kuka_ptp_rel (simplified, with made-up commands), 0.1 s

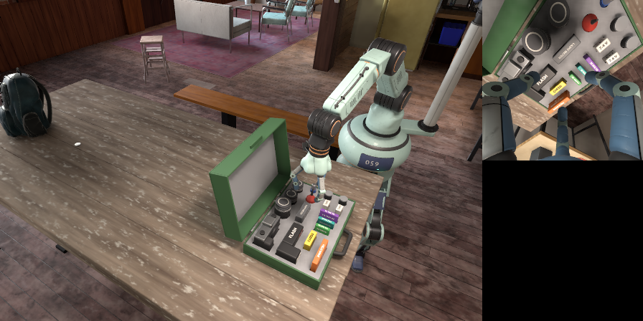R joints 29 38 71 4 64 -118, 520 -292 212, 1 0 -100, 4 100 0, 77, tips 0 -47 146, 40 23 146, -40 23 146. Torso joints 275. Base. Camera 1339 -342 921, -78 -18 -60, -24 97 1

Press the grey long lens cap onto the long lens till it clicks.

END
